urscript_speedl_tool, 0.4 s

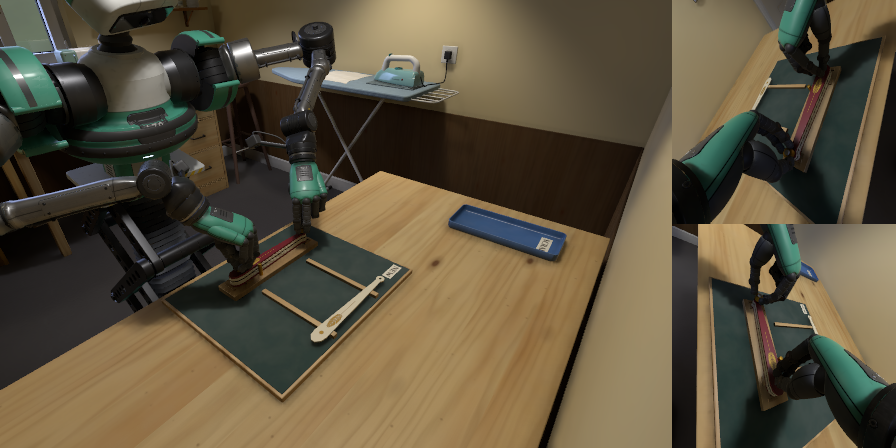R -189 444 580, 0 100 0, 98 0 19, 0, tips 15 41 124, 24 50 125, 6 50 125, -10 41 60, -21 40 55. L -81 443 717, -1 100 1, -18 -1 98, 9, tips 15 -34 124, 24 -58 125, 6 -58 125, -10 -43 56, -22 -42 50. Base. Camera 508, 0 52 85, 100 1 0

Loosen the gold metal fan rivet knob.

speedl(in_tool([0.000, 0.000, 0.000, 0.00, 0.00, 0.00]), a=5) # right
rq_move(255) # right
set_thumb([0.000, 0.000, 0.000]) # right
set_index([0.000, 0.000, 0.000]) # right
set_middle([0.000, 0.000, 0.000]) # right
set_ring([0.000, 0.000, 0.000]) # right
set_little([0.000, 0.000, 0.000]) # right
speedl(in_tool([-0.001, -0.003, -0.002, 0.03, 0.00, -1.83]), a=5) # left
rq_move(255) # left
set_thumb([0.000, -0.002, -0.002]) # left
set_index([0.002, -0.003, 0.000]) # left
set_middle([0.000, 0.000, 0.000]) # left
set_ring([0.000, 0.000, 0.000]) # left
set_little([0.000, 0.000, 0.000]) # left
set_base([0.000, 0.000, 0.000])
